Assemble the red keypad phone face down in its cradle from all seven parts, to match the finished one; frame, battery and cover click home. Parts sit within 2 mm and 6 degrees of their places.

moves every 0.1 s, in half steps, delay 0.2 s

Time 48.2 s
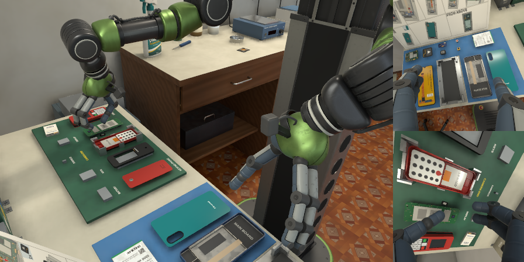C534 R436605419481596480452473416045t500469630i512530631m488531631e510533461 L529581327457582462459519589126t500575645i512426647m488426647e610534403

R502508504503542499500
R502518504502532501500
R502524504500520500500
R502520501
hold
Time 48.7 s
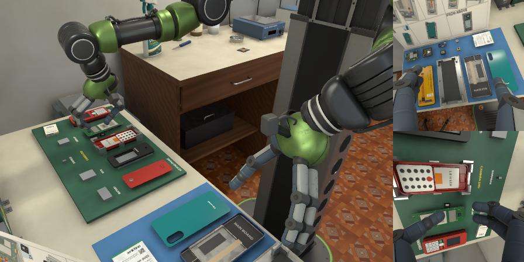C534 R436607419476596488430474434045t500469630i512530631m488531631e509533460 L529581327457582462459519589126t500575645i512426647m488426647e610534403

hold
R502500501500500500500
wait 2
R503504502
R503510502
R502516504
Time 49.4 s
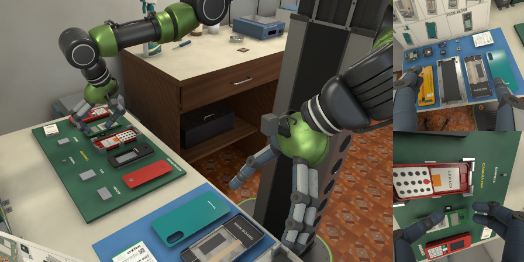C534 R436609419476596488428474435045t500469630i512530631m488531631e508533460 L529580327457582462459519589126t500575645i512426647m488426647e610534403

R502520504
R501518503
R502516501
R500510500
R500506500
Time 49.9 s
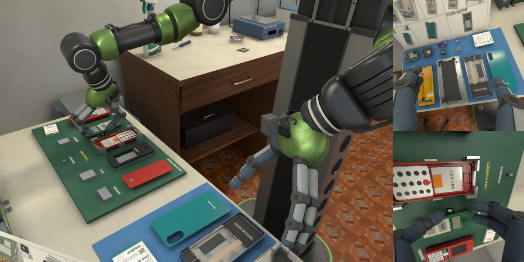C534 R436613420476596488428474435045t500469630i512530631m488531631e507533459 L529580327457582462459519589126t500575645i512426647m488426647e610534403

R497502501
R494500499
R491500495
R491500492
R489500491t500499500
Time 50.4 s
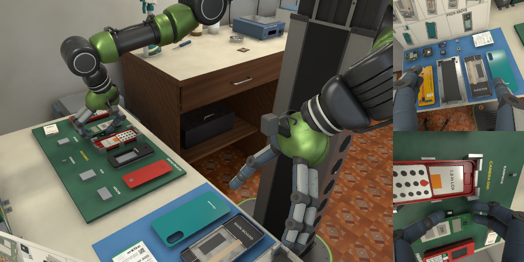C534 R435614420476596488428474435045t500469630i512530631m488531631e506532459 L529580327457582462459519589126t500575645i512426647m488426647e610534403

R488500489
R486500487
R488500489
R492500493
hold
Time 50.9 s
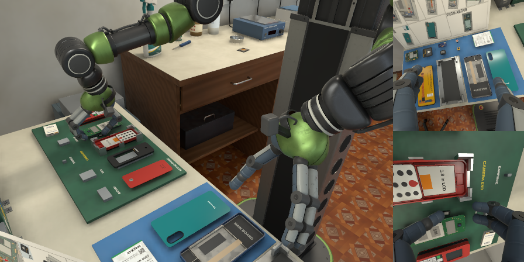C534 R433614417476596488428475435045t500468629i512530631m488531631e503531456 L529580327457582462459519589126t500575645i512426647m488426647e610534403

hold
hold
R498500499
R495500497
R491500492499498502500
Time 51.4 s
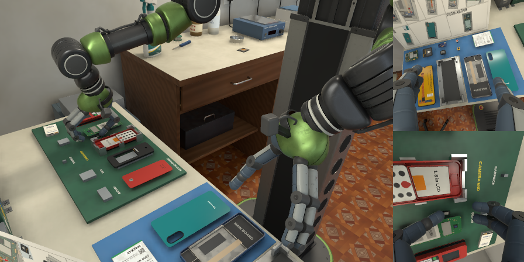C534 R432614417476596488428475435046t500468629i512530631m488531631e502531456 L529580327457582462459519589126t500575645i512426647m488426647e610534403

R486500487499496502500
R486500485500494500500
R484500484500494500500t500500501
R486500485500494500500
R490500490
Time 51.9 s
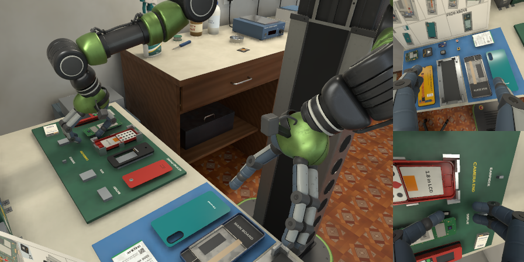C534 R429614414477596488430474434046t500468629i512530631m488531631e499529454 L529580327457582462459519589126t500575645i512426647m488426647e610534403

hold
R497500498
hold
hold
Rt500501500
